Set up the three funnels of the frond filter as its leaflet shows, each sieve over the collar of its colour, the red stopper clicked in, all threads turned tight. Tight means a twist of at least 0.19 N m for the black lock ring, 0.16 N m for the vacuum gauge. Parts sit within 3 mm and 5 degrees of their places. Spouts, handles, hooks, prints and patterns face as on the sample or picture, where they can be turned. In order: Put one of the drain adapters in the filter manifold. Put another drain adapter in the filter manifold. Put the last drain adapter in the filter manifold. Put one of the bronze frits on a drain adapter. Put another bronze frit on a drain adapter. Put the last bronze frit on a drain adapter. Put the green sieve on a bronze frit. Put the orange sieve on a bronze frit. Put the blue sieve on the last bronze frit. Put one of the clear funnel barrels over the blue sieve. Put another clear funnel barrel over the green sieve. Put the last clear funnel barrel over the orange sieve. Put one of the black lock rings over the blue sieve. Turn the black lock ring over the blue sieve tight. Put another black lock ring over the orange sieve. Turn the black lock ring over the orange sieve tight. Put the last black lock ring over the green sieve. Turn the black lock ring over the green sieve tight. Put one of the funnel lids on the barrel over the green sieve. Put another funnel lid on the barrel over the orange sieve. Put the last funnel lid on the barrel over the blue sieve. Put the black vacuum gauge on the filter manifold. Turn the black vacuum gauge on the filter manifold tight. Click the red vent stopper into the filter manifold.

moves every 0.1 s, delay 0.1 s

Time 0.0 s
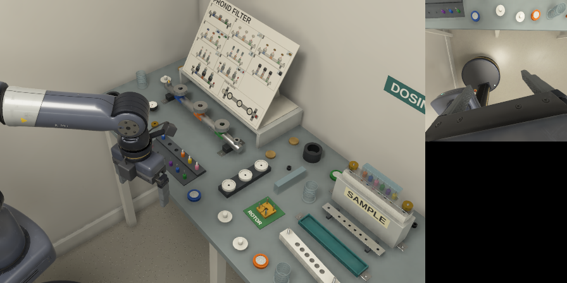C546 R457708411500600500581500442110e374632411

hold
B503500498
B511499494
B522497489
B532495484
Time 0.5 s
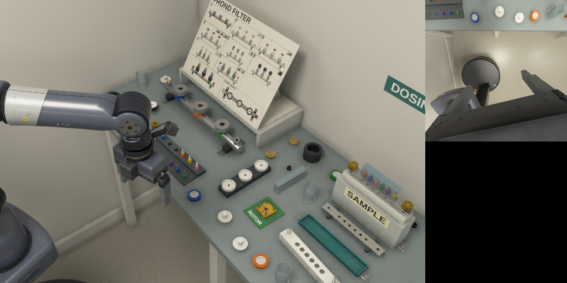C546 R458707412500600501581500441110e375632412

B541494479
B549492475
B556491471
B561490468
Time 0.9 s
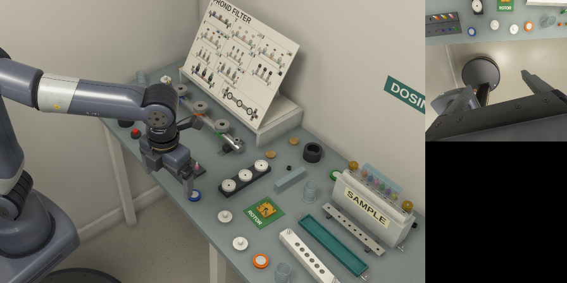C546 R476707419500600501576500435110e393632426

B564490466
B566490465
B566490466
B562490468
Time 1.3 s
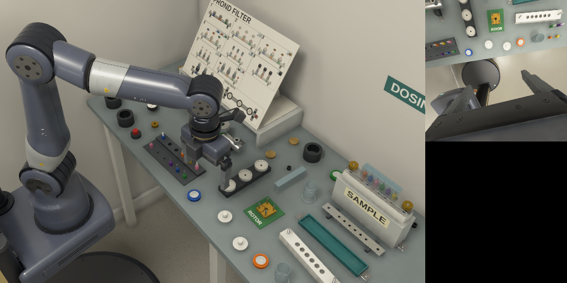C546 R498708426500600500569500427110e417632441

B560490468
B553491472
B545493476
B537495481
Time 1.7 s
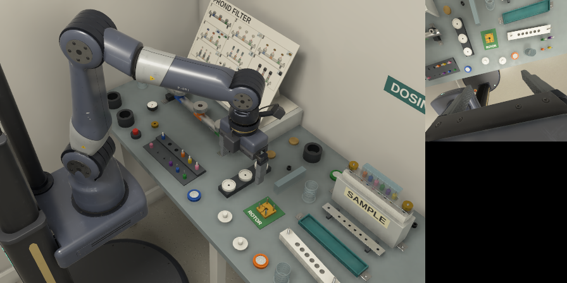C546 R515708429500600500563500422110e433632450

B528496485
B518498491
B507499496
hold
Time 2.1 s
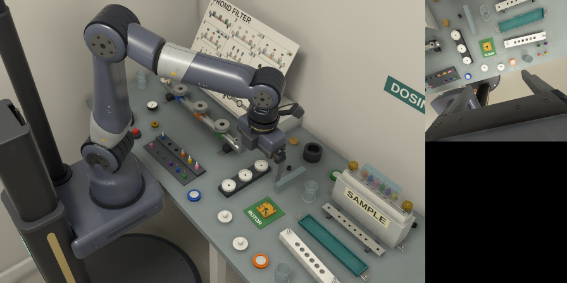C546 R524708431500600500560500420110e445632455

hold
hold
hold
R498505505500500500460
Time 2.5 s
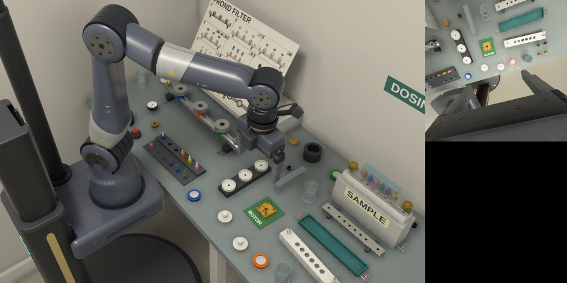C546 R523708430500600500560500420110e445632455

R495512511500500500460
R490523521500500500460
R487533530500500500460
R485539537500500500462
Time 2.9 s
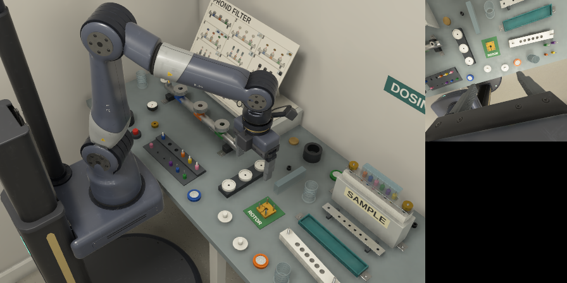C546 R520717439500600500559500420081e442631457

R484543539
R483544540
R483546540
R484548536500499500500
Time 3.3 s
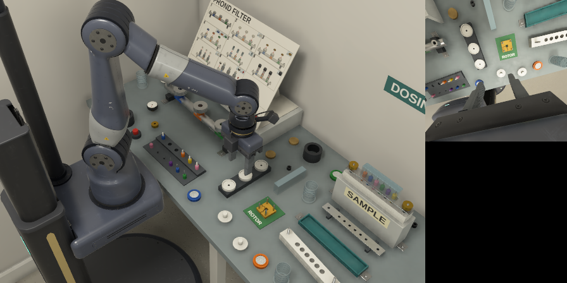C546 R514734454500600500559500419052e442631459

R486551531
R490551523
R494548515
R497535508
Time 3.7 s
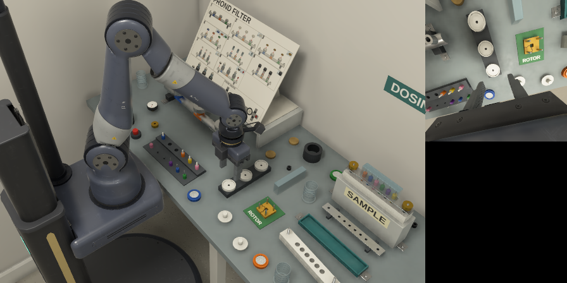C546 R509757466500600499560500420052e452634462

R498523503
R499510500
hold
hold
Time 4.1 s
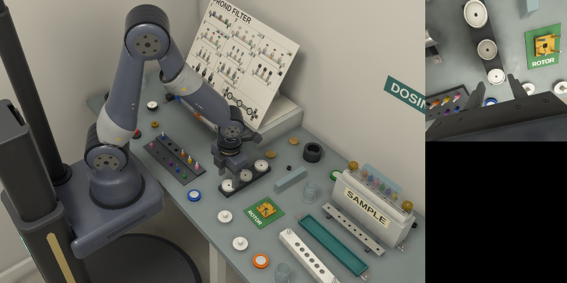C546 R508765468500600500560500420052e462637464

hold
hold
R501505500
R502510500
R502513500
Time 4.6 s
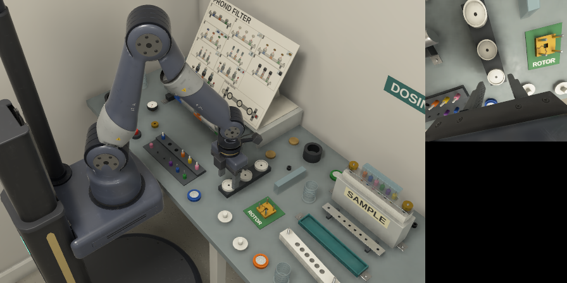C546 R509767468500600500560500420052e462637464

R501513500
R500510500
R499506500
hold
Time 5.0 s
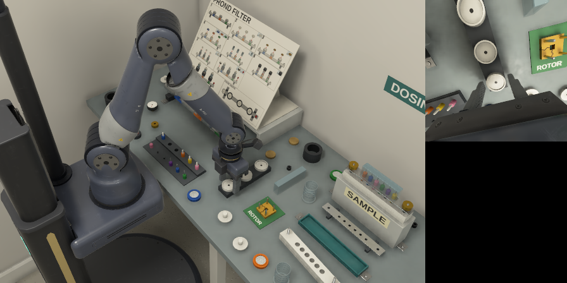C546 R509772468500600500560500420052e468640464

hold
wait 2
R500500499500500500486
hold
R500500500
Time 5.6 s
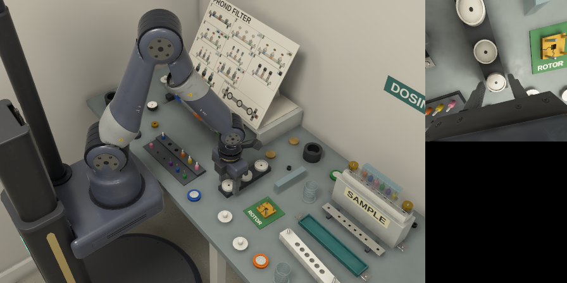C546 R509772468500600500560500420046e468640464

hold
R500498500
R500493500
R499485501
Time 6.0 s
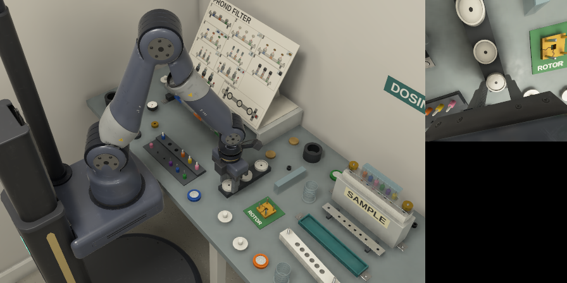C546 R509772468500600500560500420041e468640464

R497472507
R495462516
R491462531
R488470545
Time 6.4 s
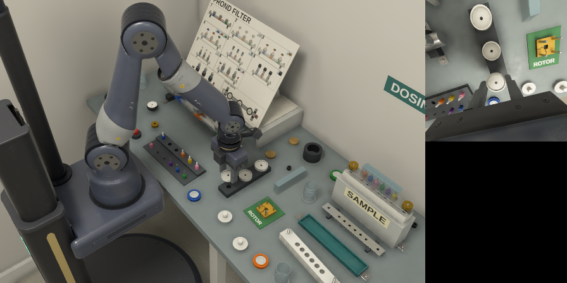C546 R508761471500600500560500420041e457635465

R486479554
R484487556
R483492558
R484495558
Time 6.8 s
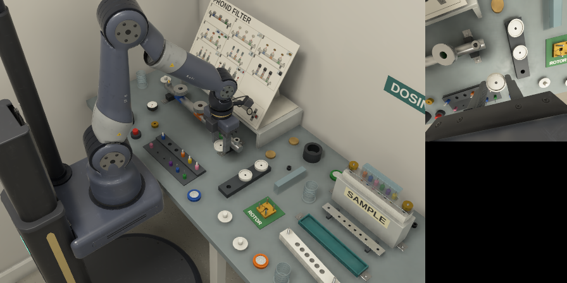C546 R502751494500600499560499420041e447633470

R484497559
R483498559
R483499560
R484499558
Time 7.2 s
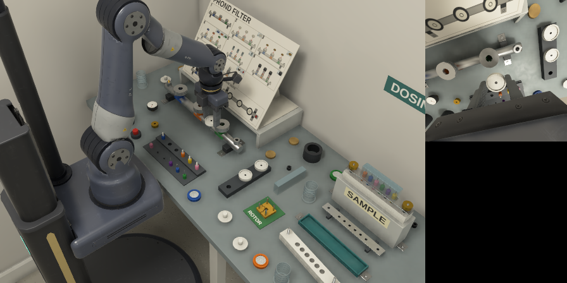C546 R495749519500600499560499420041e448634479

R485501554
R487504548
R491506533
R495507519
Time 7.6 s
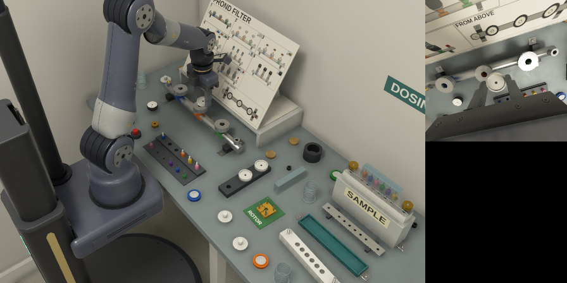C546 R489749542500600499560499420041e449638490

R498505507
hold
hold
hold
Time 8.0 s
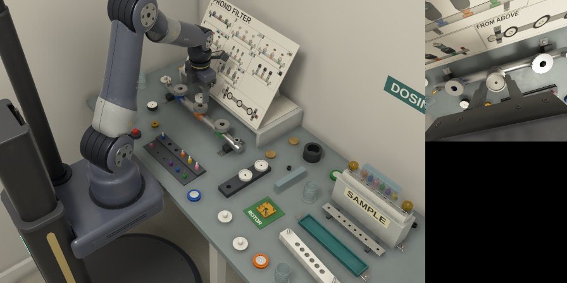C546 R488751548500600500560500420041e450640494

hold
hold
R500499498
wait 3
R498500499
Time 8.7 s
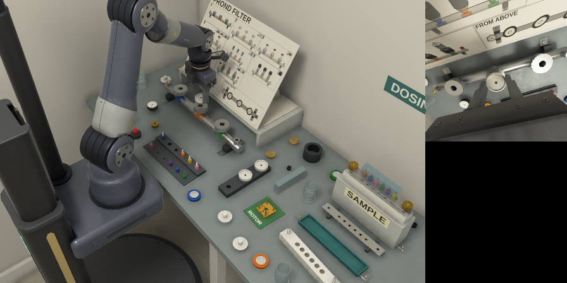C546 R488751547499600500560500420041e450639494

R497502500
R498505500
R499507499
R499509499
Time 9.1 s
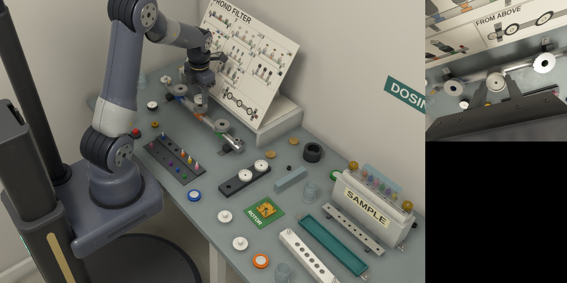C546 R487753548500600500560500420041e450640495

R499510499
R500509499
R500506499
R500504499
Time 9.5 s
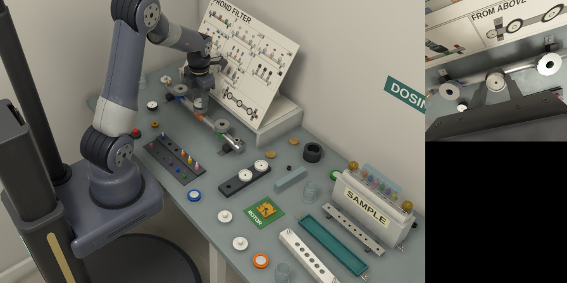C546 R487757547499600500560500420041e452641497

R500503499
hold
hold
hold
R500499499500500500511
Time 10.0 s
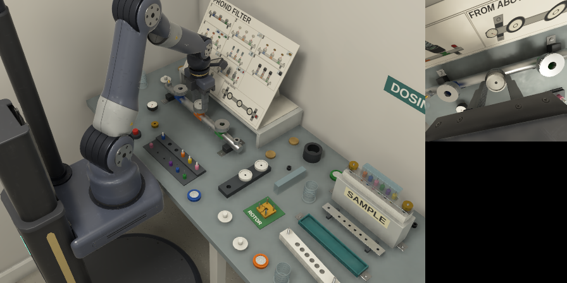C546 R487758547499600500560500420041e452641497

hold
hold
hold
R500495499
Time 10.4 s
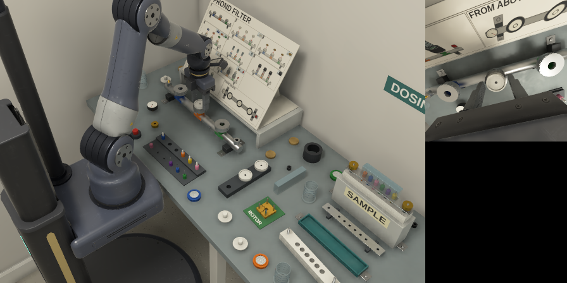C546 R487758547499600500560500420052e452641497

R500488499
R507483491
R518482478500499500500
R529486464500498500500
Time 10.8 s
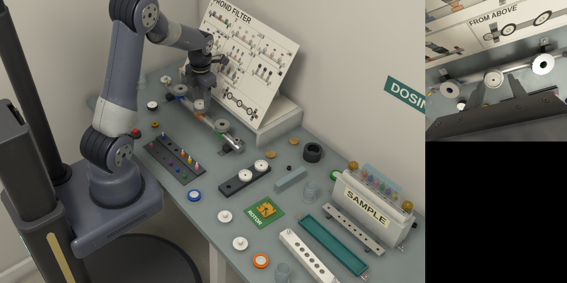C546 R491752543500600500560500420052e451639492

R536495456500497500500
R540501451500497500500
R540505450500496500500
R540507451500496499500
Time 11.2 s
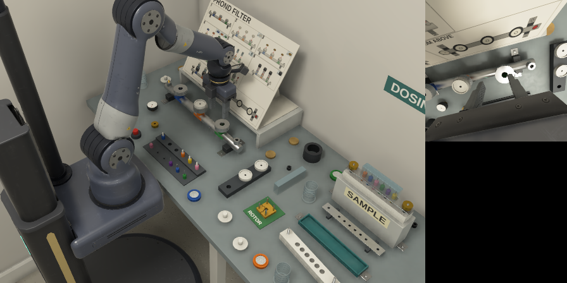C546 R507751523499600500564501423052e456638484

R540508452500496499500
R540510452499495500500
R541512451499495500500
R538515454500496499500
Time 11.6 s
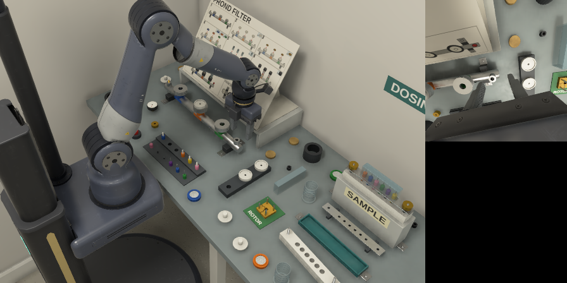C546 R522755504499600500569501427052e464640479

R533518459500497499500
R526519469499497499500
R515518482499497500500
R506512493
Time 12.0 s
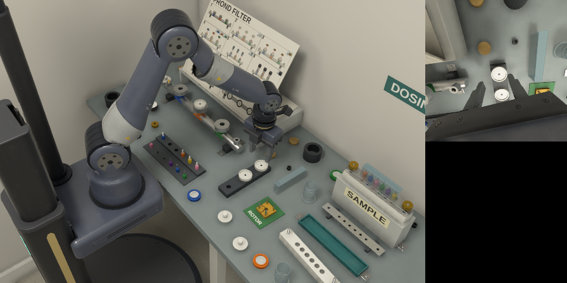C546 R535763488499600500573501431052e477646473

R501505498
R500501499500500499500
hold
hold
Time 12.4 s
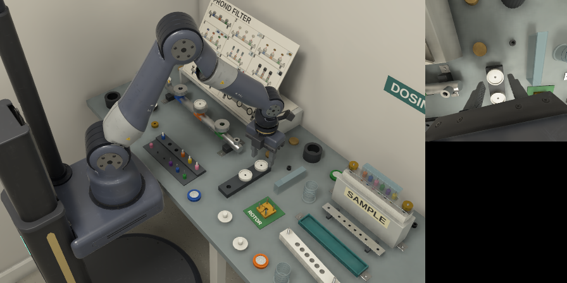C546 R536765487500600500573500432052e478647473

hold
R499499500
R499499501
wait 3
R499505500
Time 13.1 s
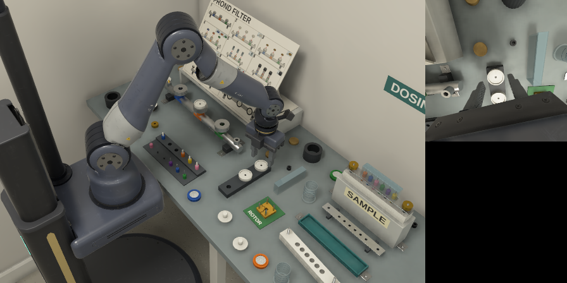C546 R536765488500600500573500432052e478647473

R498511500
R499514500
R499513500
R500510500
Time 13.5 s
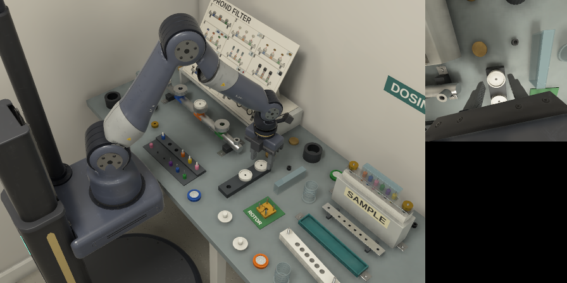C546 R535769488500600500573500431052e480648474

R499506499
hold
hold
R500499500
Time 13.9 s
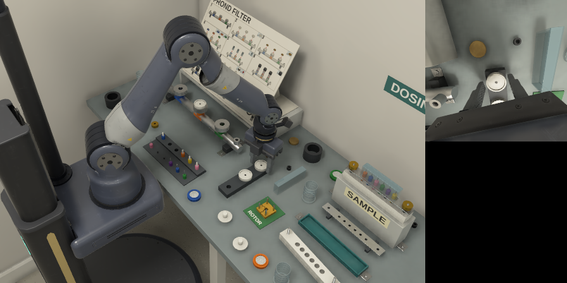C546 R535772488500600500573500431052e482650474

hold
R500500500500500500486
hold
hold
hold
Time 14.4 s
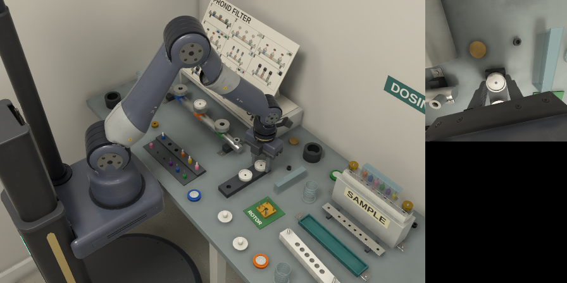C546 R535772488500600500573500431041e482650475

R500498500
R500491500
R498483501
R492471507500501500500
R484462516500503500500
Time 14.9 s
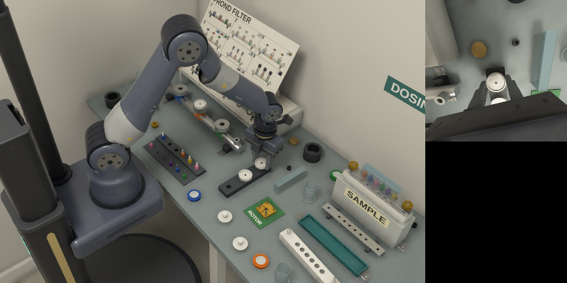C546 R535769488500600500573500431041e480648474

R474464529500504500500
R465471539500505500500
R460480544500506500500
R459485545500506500500
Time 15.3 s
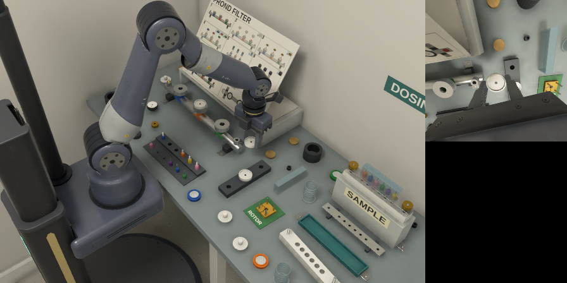C546 R525754500500600500569500427041e466640476

R462491543500505500500
R466495538501505501500
R475500527501505501500
R486505515
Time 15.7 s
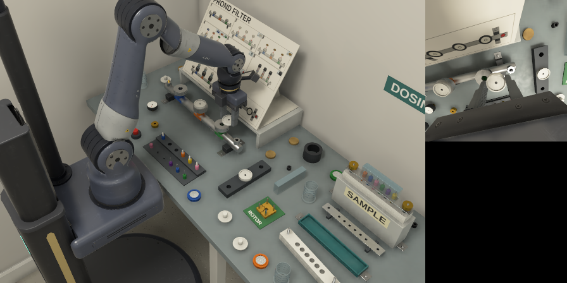C546 R509750519500600500562500422041e456637482

R494505507500502500500
hold
hold
hold
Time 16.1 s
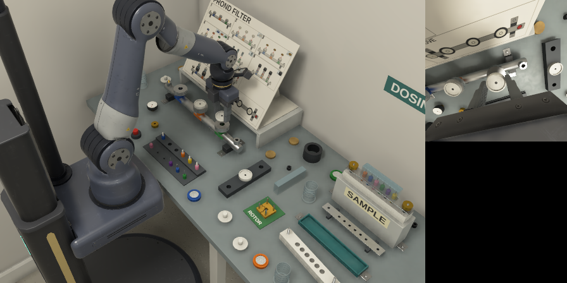C546 R505751523500600500560499420041e455637484

hold
hold
R500500498
hold
hold
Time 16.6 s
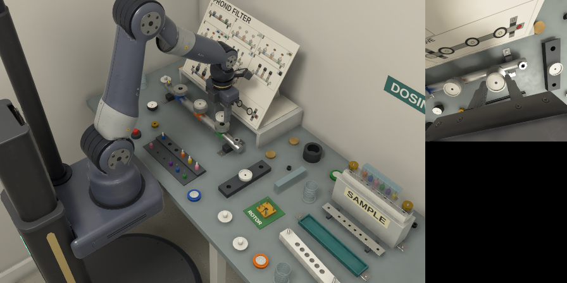C546 R505751523500600500560500420041e455637483

hold
R500504500
R500509501
R500510501
R500509500
